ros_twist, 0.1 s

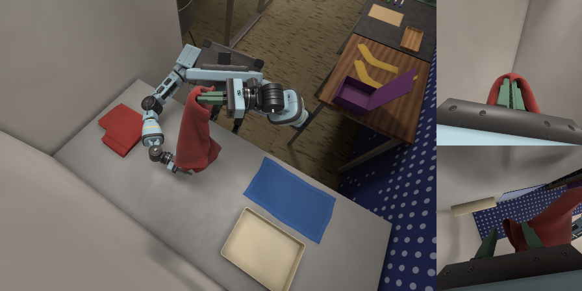R 614 61 900, -13 98 -17, -99 -13 1, 51. L 554 107 1444, 47 -88 0, -88 -47 -1, 3. Base. Camera 870 302 1907, -40 -16 -90, -45 89 4

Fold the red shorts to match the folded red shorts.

right_twist: {linear: {x: 0.000, y: 0.000, z: 0.000}, angular: {x: 0.00, y: 0.00, z: 0.00}}
right_gripper: {position: 0.051}
left_twist: {linear: {x: 0.000, y: 0.000, z: 0.000}, angular: {x: 0.00, y: 0.00, z: 0.00}}
left_gripper: {position: 0.000}
cmd_vel: {linear: {x: 0.000, y: 0.000}, angular: {z: 0.00}}
